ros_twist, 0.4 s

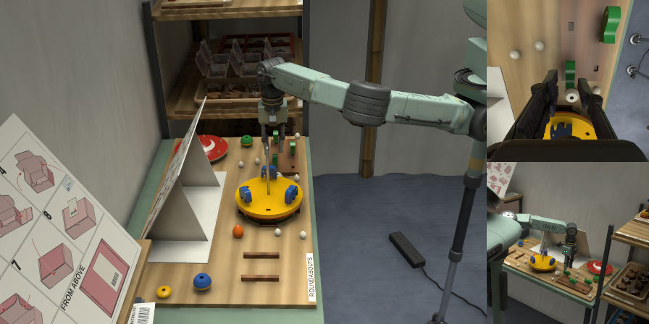R 722 -224 107, 1 0 -100, -98 17 -1, 30. Base. Camera 935 1151 916, -7 -85 -53, -99 12 -6

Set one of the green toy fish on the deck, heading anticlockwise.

twist: {linear: {x: -0.010, y: -0.010, z: -0.003}, angular: {x: 0.01, y: -0.01, z: -0.03}}
gripper: {position: 0.030}
cmd_vel: {linear: {x: 0.000, y: 0.000}, angular: {z: 0.000}}
